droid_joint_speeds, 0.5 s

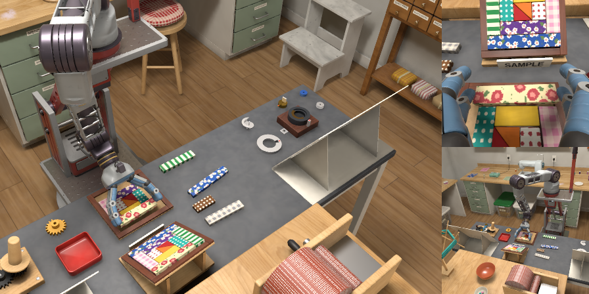R joints 32 74 126 -29 -73 79, 610 -163 62, 83 4 -56, 4 -100 -1, 123, tips 18 -69 147, 18 69 147, -18 70 146, -18 -71 146. Torso joints 614. Base. Camera 1393 -541 1200, -53 46 -72, 62 78 5

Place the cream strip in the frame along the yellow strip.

[-0.02, 0.01, -0.01, 0.04, 0.00, 0.01, 0.03, 0.000, 0.000, 0.000, 0.000, 0.000, 0.000, 0.000, -0.005, 0.003, 0.000, 0.006, 0.002, 0.000, 0.000, 0.000, 0.000]
